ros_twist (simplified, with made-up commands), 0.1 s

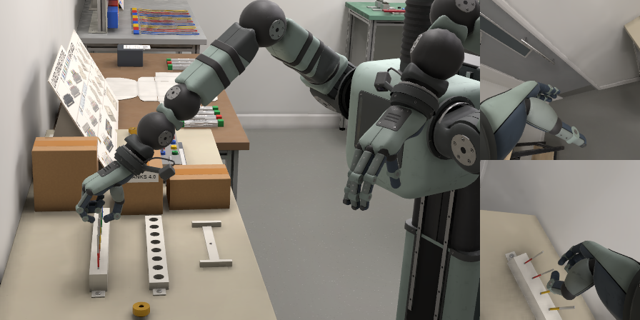R 664 -142 110, 12 0 -99, 99 -9 12, 7, tips 14 25 91, 15 54 91, 5 36 62, -8 34 55. L 470 382 330, 0 0 -100, -97 -23 1, 81, tips 13 10 103, 18 -89 104, 3 -89 105, -11 -90 102. Base. Camera 1155 1148 718, -49 -80 -33, -86 51 4

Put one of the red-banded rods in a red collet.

right_twist: {linear: {x: 0.018, y: 0.000, z: -0.066}, angular: {x: 0.00, y: 0.00, z: 0.00}}
right_gripper: {position: 0.007}
right_thumb: {thumb_x: 0.000, thumb_y: 0.000, thumb_z: 0.000}
right_index: {index_x: 0.000, index_y: 0.000, index_z: 0.000}
right_middle: {middle_x: 0.000, middle_y: 0.000, middle_z: 0.000}
right_ring: {ring_x: 0.000, ring_y: 0.000, ring_z: 0.000}
left_twist: {linear: {x: 0.000, y: 0.000, z: 0.000}, angular: {x: 0.00, y: 0.00, z: 0.00}}
left_gripper: {position: 0.081}
left_thumb: {thumb_x: 0.000, thumb_y: 0.000, thumb_z: 0.000}
left_index: {index_x: 0.000, index_y: 0.000, index_z: 0.000}
left_middle: {middle_x: 0.000, middle_y: 0.000, middle_z: 0.000}
left_ring: {ring_x: 0.000, ring_y: 0.000, ring_z: 0.000}
cmd_vel: {linear: {x: 0.000, y: 0.000}, angular: {z: 0.00}}
